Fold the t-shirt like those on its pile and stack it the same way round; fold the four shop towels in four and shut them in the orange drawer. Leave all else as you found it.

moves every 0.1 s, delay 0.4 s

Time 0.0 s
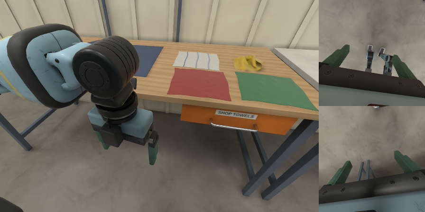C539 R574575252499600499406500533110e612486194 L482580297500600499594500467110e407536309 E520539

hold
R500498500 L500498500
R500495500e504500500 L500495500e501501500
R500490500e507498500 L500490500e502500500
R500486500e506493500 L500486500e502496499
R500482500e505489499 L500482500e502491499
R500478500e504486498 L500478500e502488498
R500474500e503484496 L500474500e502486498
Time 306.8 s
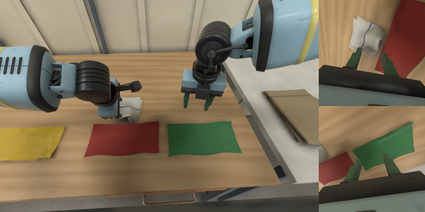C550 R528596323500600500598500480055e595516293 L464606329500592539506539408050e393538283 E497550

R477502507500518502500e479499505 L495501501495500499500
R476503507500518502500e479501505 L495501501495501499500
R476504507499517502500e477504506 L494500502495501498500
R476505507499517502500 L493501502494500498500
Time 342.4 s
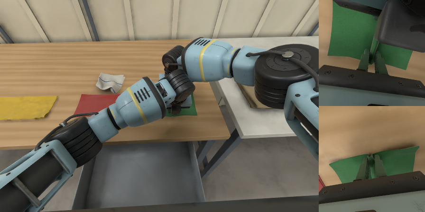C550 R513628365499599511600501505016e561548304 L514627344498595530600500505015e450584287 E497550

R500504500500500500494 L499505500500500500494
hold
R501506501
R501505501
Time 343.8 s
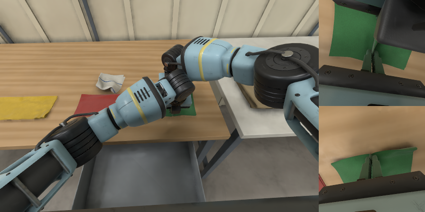C550 R513627365500599511600500505005e561548304 L514627344498595530600500505004e450583287 E497550

R500488500500498501500 L500487499
R500481500500499501490 L501480499
R500477501 L501477499
R500478501 L500478500
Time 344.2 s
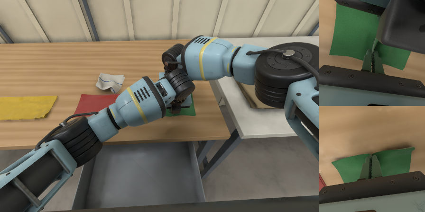C550 R513626365500600510600500506004e561547304 L514626344498595530600500507004e450583287 E497550

R501478501 L500479500
R501477500 L500478499
R500477500 L500478499
R501478500501501500500 L500479498500501500500
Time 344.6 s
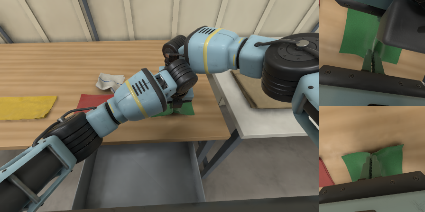C550 R513618365499600509600501508003e563543304 L514618343498595530600500508004e450580288 E497550

R502478499501504500500 L499479497500503500500
R503479498500506500500 L498479496499505500500
R503479497500508500500 L497480494499508500500e492490505
R504481496500510500500 L496482494500511500500
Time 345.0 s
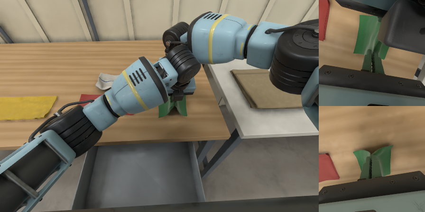C550 R513609365499600510600501508003e564538304 L514608343498595530600500507004e451577290 E497550

R505486496501513500500 L495488494500513500500
R506493496501514500500 L495494495499514500500
R507497497500514500500 L495497497499514500500
R506498498500515500500 L495498497499514500500
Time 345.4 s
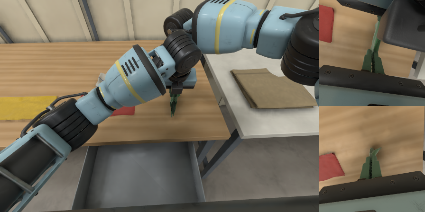C550 R514599363500600510600500498003e566532303 L513599342501595530600500498004e449573292 E497550

R506498498501515500500 L494499498499514500500
R506498497501515499500 L493499498499514500500
R506499498500515499500 L493499498499515501500
R506499498500515500500 L494500499499515501500
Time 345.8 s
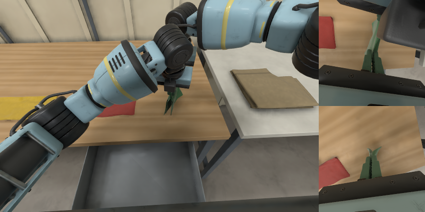C550 R516596361501600509597501478003e569528302 L511596340507595530597500477004e443572292 E497550

R506499498501515500500e503493498 L494500500499514500500
R506499497501514500500 L494500500500514500500
R506499497501514499500 L493500500500514501500
R506499497501515499500 L493500501499514501500
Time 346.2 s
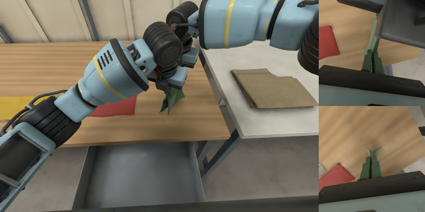C550 R517596359504600508590500457003e570527302 L508595340513595527590500457004e439572293 E497550

R506500497501515500500 L494501501499515500500
R506500497501515500500 L494501502499515500500
R506499497500515499500 L494501502499514501500
R505499496500515499500 L494500502499514501500
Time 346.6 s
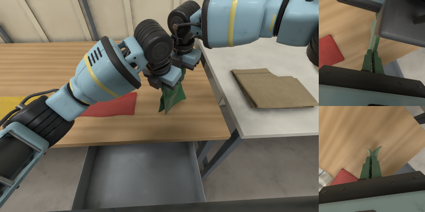C550 R519595357505600507579500439003e571524301 L506594340518595524579500439004e434572292 E497550

R505500496501515499500 L493501502500514501500
R505500496501515500500 L493501503500514501500e493494501
R505500496500515500500 L494501503499514501500
R505500496500515499500 L495500504499514500500
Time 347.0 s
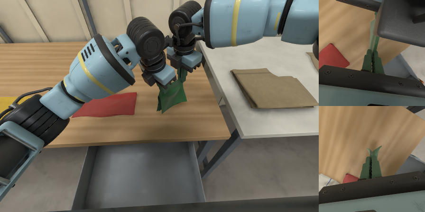C550 R520595355507600506565500424003e572522301 L505594341523595519564500423004e432571292 E497550

R505500495500515499500 L495501504500515500500
R504500495500515499500 L494501504500515501500
R504500495500515499500 L495501504500514501500
R503500495501515499500 L495501505500514501500
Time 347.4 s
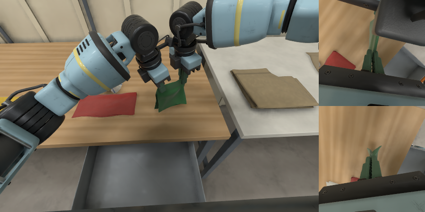C550 R521595352507600504547500412003e573521300 L503594342526596514547500412004e430569293 E497550

R503500495501515500500 L495501505500514501500
R503501495500514500500 L496500505500513501500
R503501496500512499500 L497501504500511501500
R503500497500509499500 L497501503500508501500
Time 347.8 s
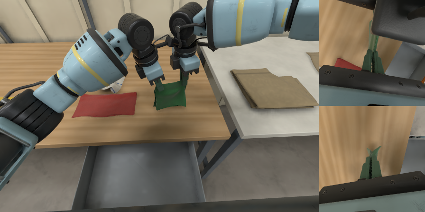C550 R522594350509600502527500404003e574520300 L502594344529595508526500403004e429568293 E497550

R502500498 L497501502500504501500
L497501501
hold
hold
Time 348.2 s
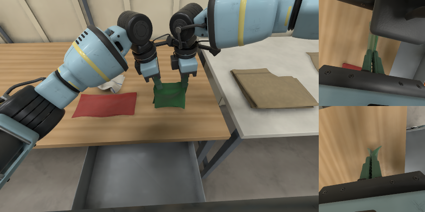C550 R522595347509600501509501400003e574519299 L501594345529596503508500400004e431566294 E497550

L497501501
R502500500500501499500
hold
hold
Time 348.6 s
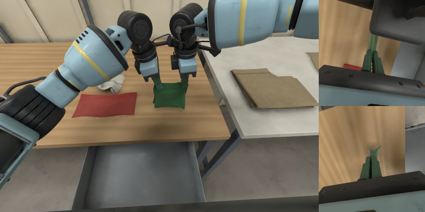C550 R522594347509600501507500400003e574518299 L501594345529596502506500400004e431565294 E497550

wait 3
B499500500
B492500500
B479501500
L498499498500500501500 B465502500
B453503500
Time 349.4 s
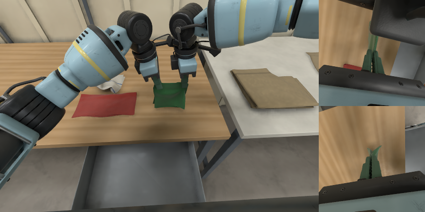C550 R522594347509600501506500400003e574518299 L501594345529596502506500400004e431565294 E497550

B445503500
B441503500
L497501501 B442503500
B447503500
